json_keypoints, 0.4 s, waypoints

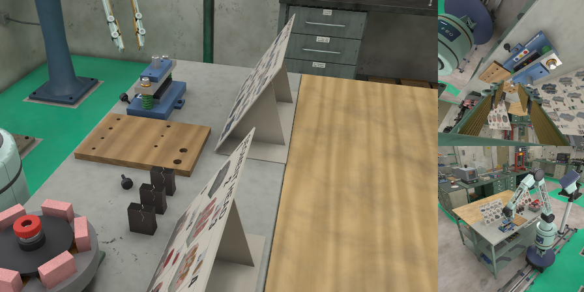R 417 -320 1047, -55 -41 -72, 59 -81 1, 44. Base. Camera -727 -860 1515, 81 18 -56, 24 -97 2
{"arm": {"points": [483.3, -270.6, 1133.7, 397.9, -294.1, 1046.6, 435.6, -345.7, 1047.1]}, "base": [0.0, 0.0, 0.000]}

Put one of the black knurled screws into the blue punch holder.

{"arm": {"points": [480.3, -199.4, 1061.6, 389.1, -265.7, 1009.5, 439.8, -304.5, 1009.4]}}
